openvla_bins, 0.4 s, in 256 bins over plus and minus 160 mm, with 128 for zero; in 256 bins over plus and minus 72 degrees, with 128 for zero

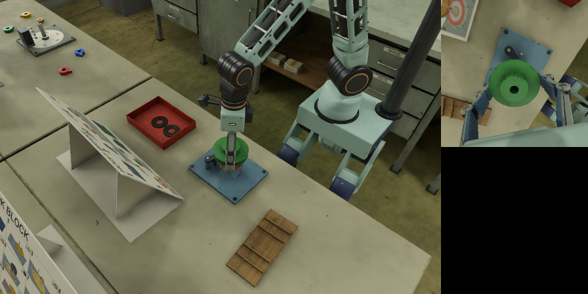R 31 11 976, -1 67 74, 7 -74 67, 101. Base. Camera 835, 0 -67 -74

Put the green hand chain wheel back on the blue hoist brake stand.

128 133 134 128 128 128 155 128 128 128
